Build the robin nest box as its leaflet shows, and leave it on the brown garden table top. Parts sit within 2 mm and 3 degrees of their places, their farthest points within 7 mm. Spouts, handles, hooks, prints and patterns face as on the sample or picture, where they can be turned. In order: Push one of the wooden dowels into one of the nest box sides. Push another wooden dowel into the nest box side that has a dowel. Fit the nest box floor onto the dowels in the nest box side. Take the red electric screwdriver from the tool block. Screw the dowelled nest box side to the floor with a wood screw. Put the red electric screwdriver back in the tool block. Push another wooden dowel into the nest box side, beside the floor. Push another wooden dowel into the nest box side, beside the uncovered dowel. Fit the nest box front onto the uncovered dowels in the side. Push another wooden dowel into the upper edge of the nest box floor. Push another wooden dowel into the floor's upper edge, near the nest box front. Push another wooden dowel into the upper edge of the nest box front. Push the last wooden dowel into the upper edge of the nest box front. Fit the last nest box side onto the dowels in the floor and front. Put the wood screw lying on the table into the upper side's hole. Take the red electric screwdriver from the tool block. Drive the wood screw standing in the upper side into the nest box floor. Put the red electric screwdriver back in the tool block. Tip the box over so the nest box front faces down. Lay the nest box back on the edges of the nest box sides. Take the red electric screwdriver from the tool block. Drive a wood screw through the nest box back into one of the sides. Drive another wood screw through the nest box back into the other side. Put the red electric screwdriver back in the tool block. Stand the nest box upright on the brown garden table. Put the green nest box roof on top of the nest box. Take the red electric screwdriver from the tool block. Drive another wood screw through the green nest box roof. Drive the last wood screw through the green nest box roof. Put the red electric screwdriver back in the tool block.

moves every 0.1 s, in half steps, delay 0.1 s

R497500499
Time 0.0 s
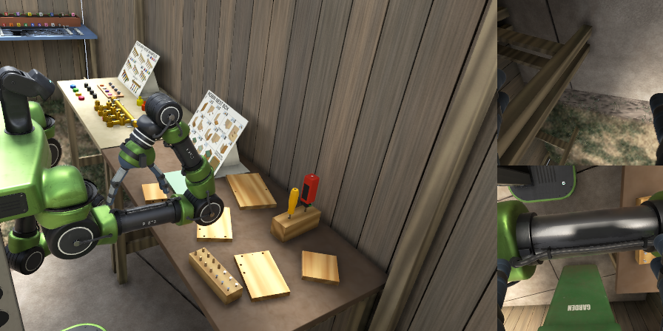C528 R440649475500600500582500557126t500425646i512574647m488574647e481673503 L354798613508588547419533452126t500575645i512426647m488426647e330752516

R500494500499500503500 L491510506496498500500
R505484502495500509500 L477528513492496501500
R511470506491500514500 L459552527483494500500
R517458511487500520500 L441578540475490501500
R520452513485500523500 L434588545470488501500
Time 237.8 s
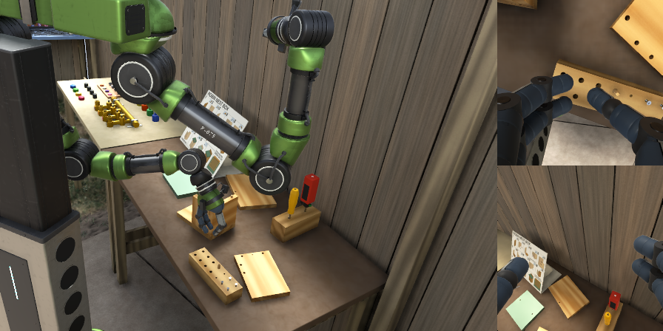C528 R532551524529533590595502468096t500443645i512556646m488556647e523618469 L491698502507600505578497438013t500515646i512485647m488486647e385652518

L535552409492498512500
L521548438493498509500
L510544464
L502532484
hold
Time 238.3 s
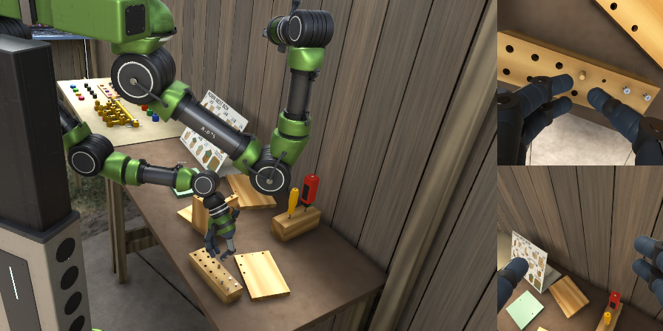C528 R532551523529533590595502468096t500443645i512556646m488556647e523618469 L497708488500600500579500439013t500515646i512485647m488486647e398644512

hold
hold
hold
L497516497
L497530497
L497538497
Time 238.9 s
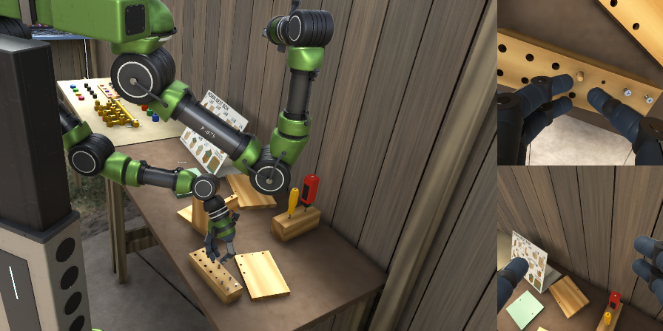C528 R532550523529533590595502468096t500443645i512556646m488556647e523618469 L497710487500600500579500439013t500515646i512485647m488486647e398643511

L497534499
L496528500
L496520500
L497512499
L497506499
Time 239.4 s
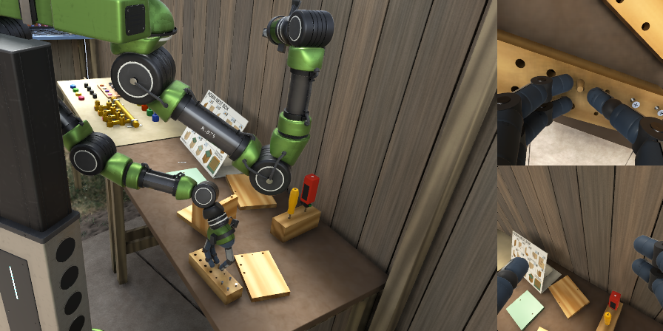C528 R532551523529533590595502468096t500443645i512556646m488556647e523618469 L497716487500600500579500439013t500515646i512485647m488486647e399642511

hold
hold
hold
Lt500494500i500505500m500505500
Li500506500m500506500
Lt500493500i500506500m500506500
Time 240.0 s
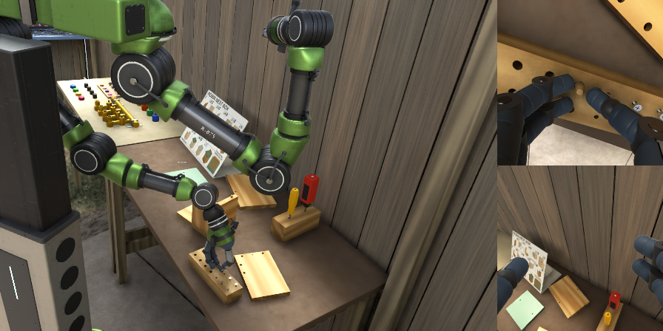C528 R532550523529533590595502468096t500443645i512556646m488556647e523618469 L497717487500600500579500439008t500513646i512487647m488488647e400642511

Lt500494499i500506499m500506499
Lt500498499i500502499m500501499
hold
hold
hold
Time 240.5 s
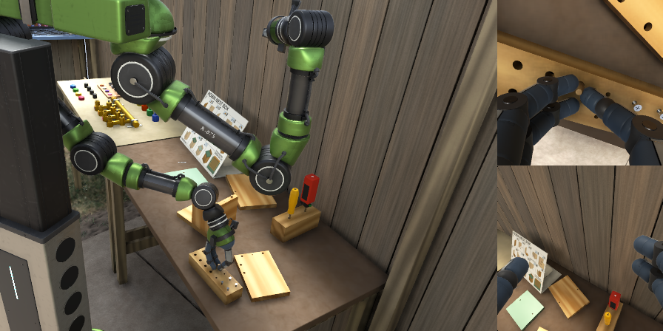C528 R532551523529533590595502468096t500443645i512556646m488556647e523618469 L497717487500600500579500439001t500509646i512490647m488493646e400642511

hold
L497492499
L497484499
L499462498
L496442501
L489426517500498496500
L476420537503496490500
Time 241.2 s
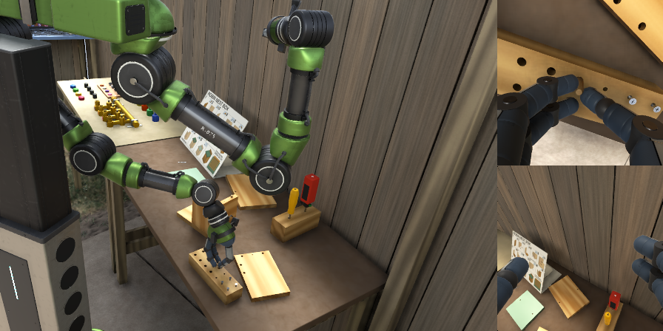C528 R532551523529533590595502469096t500443645i512556646m488556647e523618469 L498712487500600500579500439001t500509646i512490647m488492646e398643512

L460424567503494486500
L443432591504494483500
L430438607507496484500
L424440614508498486500
L423440616
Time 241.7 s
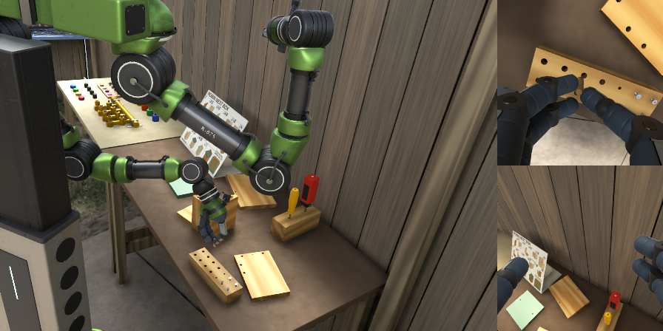C528 R532550523529533590595502469096t500443645i512556646m488556647e523618469 L491699499509600502581494441001t500509646i512490647m488492646e385652516

L428442618505500496500
L437444624505504502500
L447446628504508509500
L463448635501512514500
L476450636497514519500
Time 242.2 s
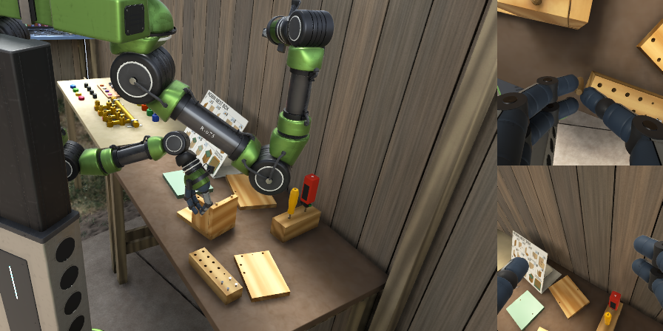C528 R532550523529533590595502469096t500443645i512556646m488556647e523618469 L478688522511599505580494440001t500509646i512490647m488492646e374657523

L489460625494514517500
L496474605493514516500
L499500569494510511500
L498520537
L497524514
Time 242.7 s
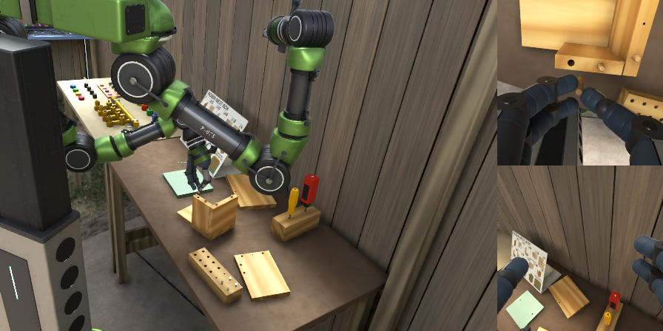C528 R532551524529533590595502468096t500443645i512556646m488556647e523618469 L475682544502600501575499434001t500509646i512490647m488492646e381653532

hold
hold
hold
hold
hold
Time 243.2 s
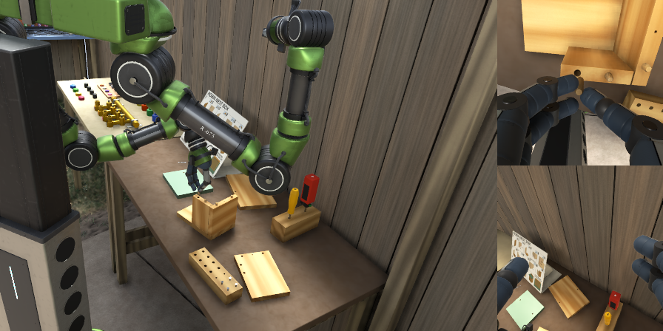C528 R532550523529533590595502468096t500443645i512556646m488556647e523618469 L474685546500600500574500433001t500509646i512490647m488492646e382653533

L497504499503500501500
L496508500504500500500
L496510501507500502500
L496512501
L496514501504502500500
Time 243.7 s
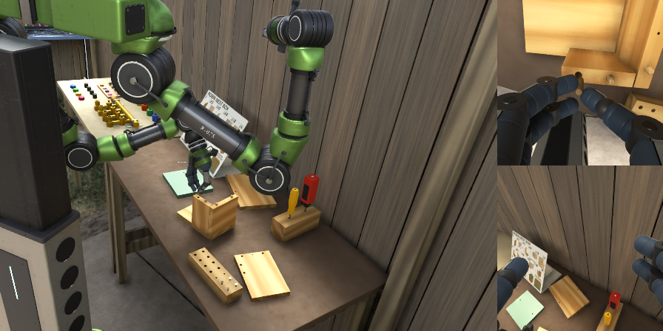C528 R532551523529533590595502469096t500443645i512556646m488556647e523618469 L474686547499600502574501433001t500509646i512490647m488492646e381653533

L498516501
L497518499
L497516499502500499500
L497512499
hold
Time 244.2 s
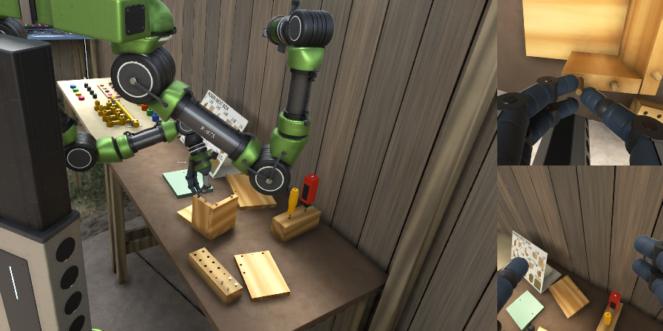C528 R532551524529533590595502468096t500443645i512556646m488556647e523618469 L474689547499600504574503432001t500509646i512490647m488492646e381653533

Li500502499
hold
L496500500
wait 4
L496500500
hold
hold
Lt500499500i500501500
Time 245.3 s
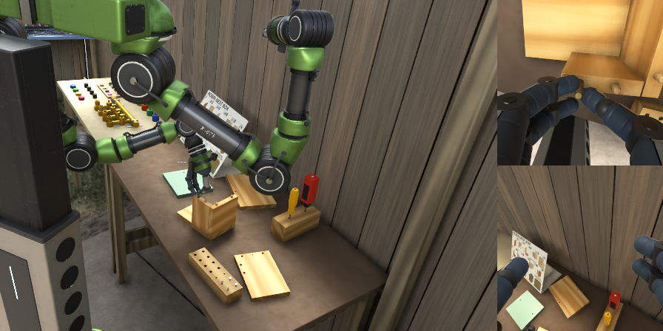C528 R532551523529533590595502468096t500443645i512556646m488556647e523618469 L474690547499600504574503432001t500509646i512491646m488492646e381653532

Lt500499500i500499500
Lt500501500i500498500m500498500
Lt500503500i500497500m500497500
Lt500504500i500496500m500495500
Lt500504500
Lt500504499
Lm500498500
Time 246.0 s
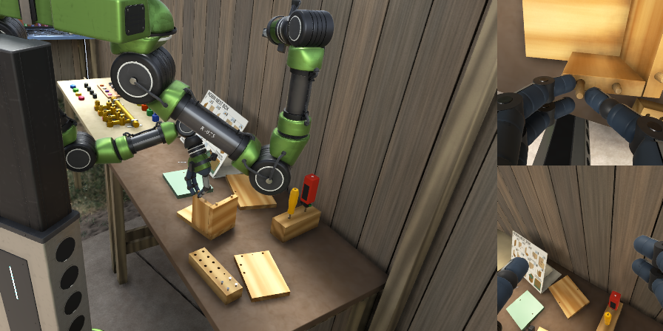C528 R532550524529533590595502469096t500443645i512556646m488556647e523618469 L474690547499600504574503432009t500514646i512487646m488488646e380653532

Li500499500
hold
L497492497
L497480497t500499500
L494470502
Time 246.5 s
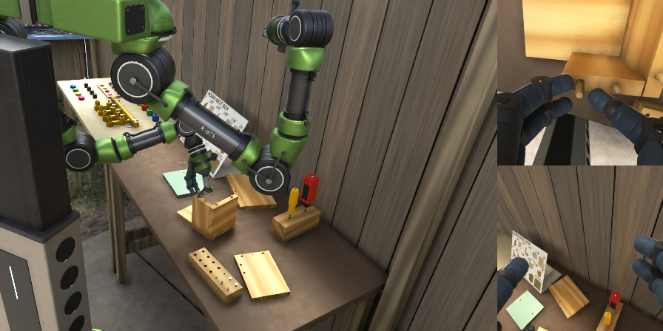C528 R532551523529533590595502468096t500443645i512556646m488556647e523618469 L474690547499600504574503432013t500516645i512486646m488486646e381653532

L492468507498500501500
L489474515496500500500
L484486524494500500500
L482500526493498498500
L486516518
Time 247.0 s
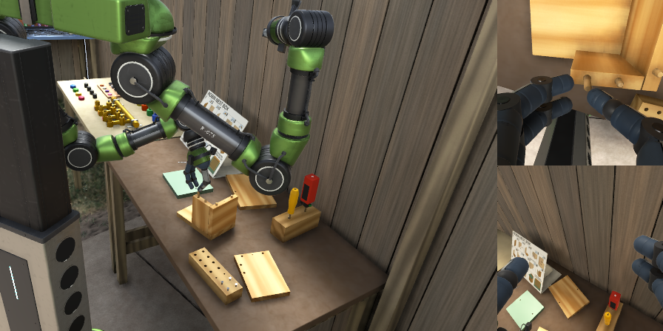C528 R532551523529533590595502468096t500443645i512556646m488556647e523618469 L473686549499600502574502432012t500515645i512486646m488486646e381653533

L491528510
L493536503498500501500
L494538500
L494538500
L494532502t500501501
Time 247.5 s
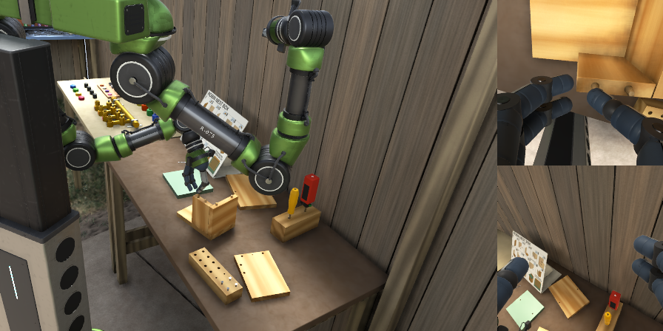C528 R532550523529533590595502468096t500443645i512556646m488556647e523618469 L472690551500600500574500433012t500515645i512486646m488486646e379654534

L494526502
Lt500502502
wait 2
Lt500503503
hold
R502508495501502502500t500492500i500508500m500508500 L493514503t500504503
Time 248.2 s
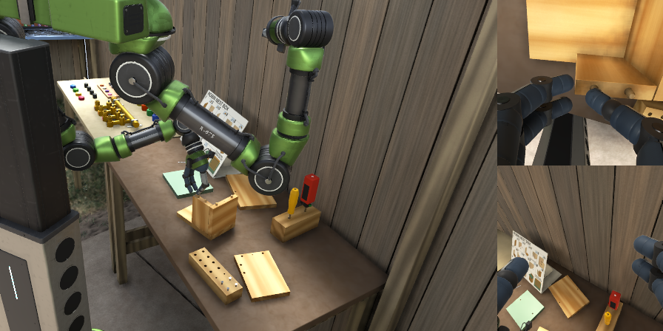C528 R532550523529532590595502468096t500443645i512556646m488556647e523618469 L472691551501600499574498433011t500514644i512486646m488486646e379654534

R509524484498508507500t500484500i500516500m500516500 L493500503t500505503
R518548465496518512500t500484500i500516500m500516500 L492484501t500505503
R526572445495528519500 L494466500
R527592427495536526500 L497454497
R525606415496542529500 L497450497t500499499
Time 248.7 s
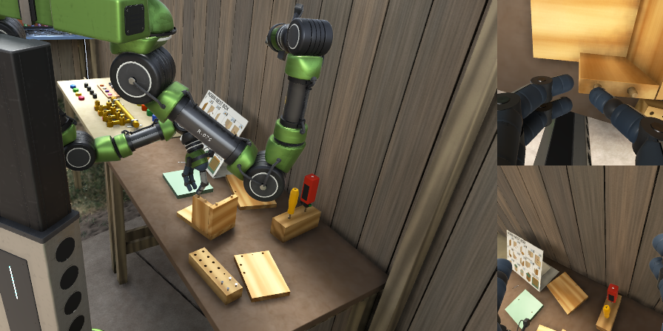C528 R535556520534535587592506462126t500426645i512573646m488574647e520623466 L471689551500600499574500433015t500518647i512486646m488486646e379654535

R519614411497546531500 L496462495t500498498
R513618413495548532500 Lt500498498
R506622418496548534500 L497488499
R502626422497550536500
R494630425499552537500
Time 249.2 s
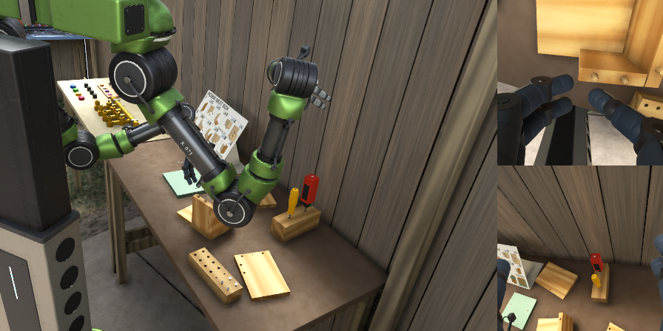C528 R540578503549546574574522437126t500425645i512574646m488574647e503639459 L471683551499600500574500433013t500516646i512486646m488486646e381653535

R489632429500554539500
R486634437501556540500
R483636446502558542500
R485640456502558544500
R489644468503558546500
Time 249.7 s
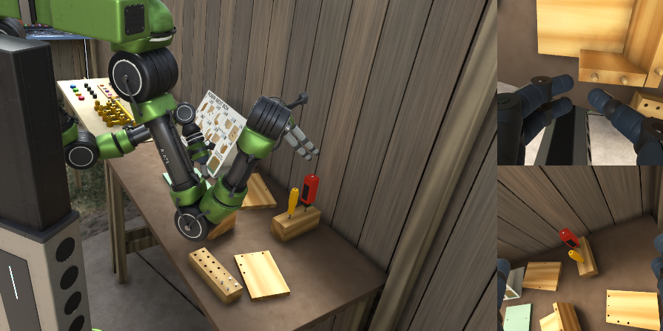C528 R540604490559560554540537416126t500425645i512574646m488574647e480654462 L471682551499600500574500433013t500516645i512486646m488486646e381653535

R496646478502556549500
R498644490502556549500
R499642498497558548500
R501636504497560546500
R503636507494560545500
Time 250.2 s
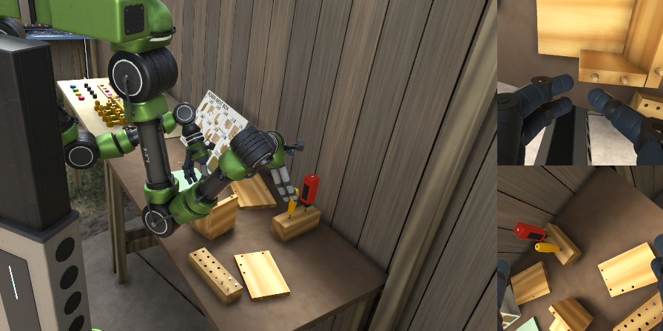C528 R540632486553578534493544410126t500425645i512574646m488574647e457662474 L471682551499600500574500433013t500516645i512486646m488486646e381653535

R505640507494558545500
R507644506494556545500
R504648505496556545500
R501648504495556543500
R495650504496556540500
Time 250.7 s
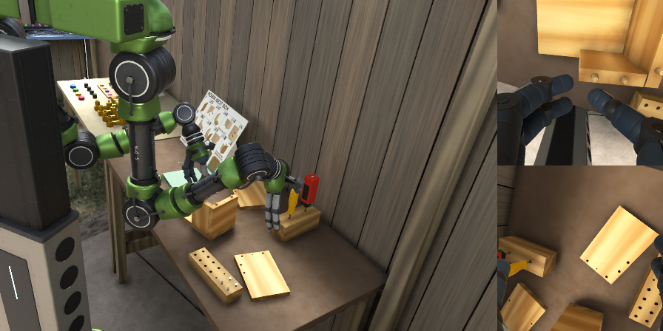C528 R541660487535593513448531421126t500425645i512574646m488574647e443663480 L471682551499600500574500433013t500516645i512486646m488486646e381653535

R490650502498556537500
R484648502499556535500
R477648501497556531500
R471646498498554529500
R469640497499548524500
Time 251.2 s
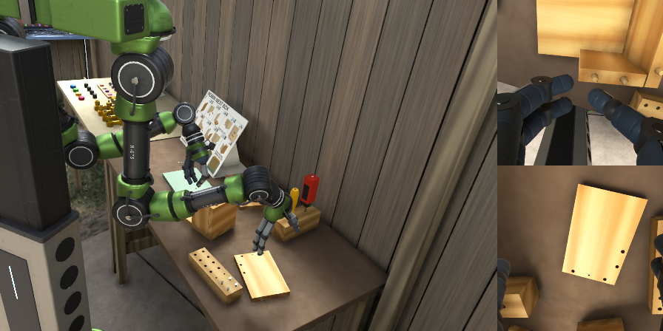C528 R539689487512599503417512446126t500425645i512574646m488574647e436662480 L471682551499600500574500433013t500516645i512486646m488486646e381653535

R473624496498540518500
R479604495498528512500
R486582497
R492558497
R496532500
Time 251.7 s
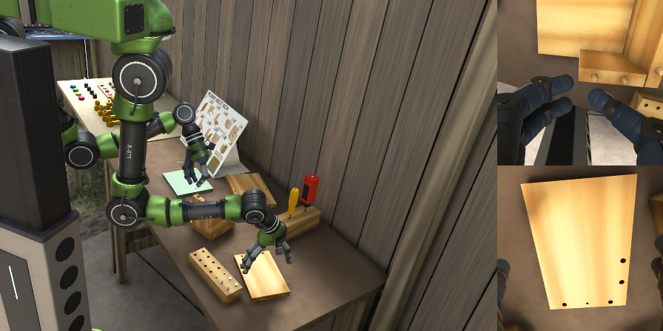C528 R535713487500600500405500469126t500425645i512574646m488574647e432662479 L471682551499600500574500433013t500516645i512486646m488486646e381653535

hold
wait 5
R499498498
hold
hold
R499516496
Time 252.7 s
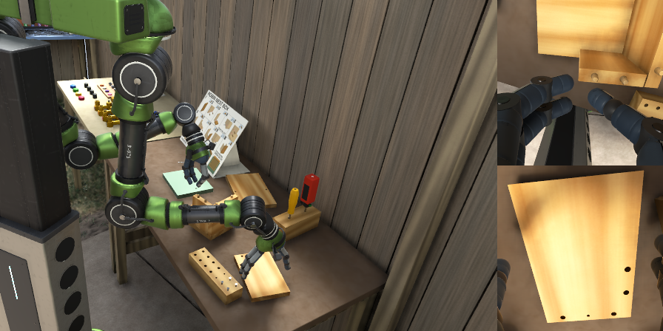C528 R535717487500600500405500470126t500425645i512574646m488574647e432662479 L471682551499600500574500433013t500516645i512486646m488486646e381653535

R497532493
R497544493
R498544494501500497500
R499538496
R497530499
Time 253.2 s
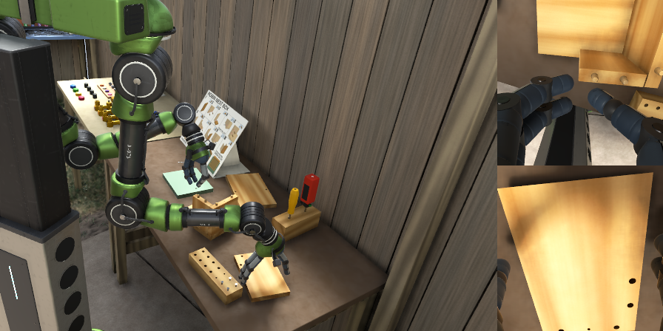C528 R535722486500600500405500470126t500425645i512574646m488574647e432662480 L471682551499600500574500433013t500516645i512486646m488486646e381653535

R497520499
R497510499500500500500
hold
hold
R497498499
